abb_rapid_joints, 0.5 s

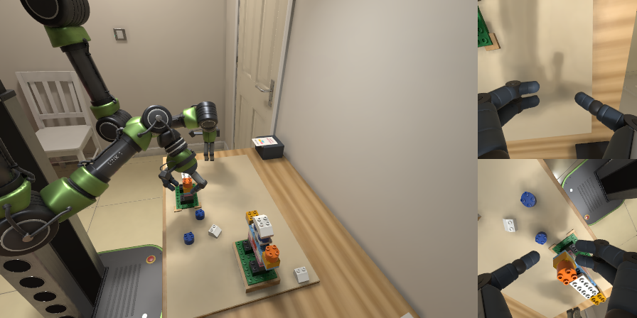R joints -35 -9 127 -34 -99 -124, 376 -78 134, -5 3 -100, -85 52 5, 48, tips 0 -33 130, 12 32 131, -12 32 131. L joints -12 4 102 -41 -103 -100, 491 204 74, 0 0 -100, 19 98 0, 48, tips 0 33 129, 12 -32 130, -12 -32 131. Torso joints 630. Base. Camera 409 -617 601, 21 81 -55, 97 -22 5
T_ROB_R: MoveAbsJ [-35.5,-9.0,126.5,-34.0,-99.1,-124.4], vmax, fine, tool0;
T_ROB_R: g_MoveTo 48.2;
T_ROB_R: Set_thumb [0.0,-33.0,129.6];
T_ROB_R: Set_index [11.5,32.3,131.1];
T_ROB_R: Set_middle [-11.5,32.3,130.7];
T_ROB_L: MoveAbsJ [-12.2,4.2,101.6,-41.1,-102.5,-99.5], vmax, fine, tool0;
T_ROB_L: g_MoveTo 47.9;
T_ROB_L: Set_thumb [0.0,32.8,129.2];
T_ROB_L: Set_index [11.5,-32.1,130.4];
T_ROB_L: Set_middle [-11.5,-32.1,130.6];
Set_torso [630.3];
Set_base [0.0,0.0,0.0];

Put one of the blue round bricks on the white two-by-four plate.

T_ROB_R: MoveAbsJ [-23.2,-11.9,115.1,-40.9,-103.8,-94.0], vmax, fine, tool0;
T_ROB_R: g_MoveTo 47.9;
T_ROB_R: Set_thumb [0.0,-32.5,129.7];
T_ROB_R: Set_index [11.5,32.7,130.9];
T_ROB_R: Set_middle [-11.5,32.5,131.1];
T_ROB_L: Set_thumb [0.0,32.3,128.5];
T_ROB_L: Set_index [11.5,-32.4,130.3];
T_ROB_L: Set_middle [-11.5,-32.4,130.5];
Set_base [0.3,0.2,0.0];
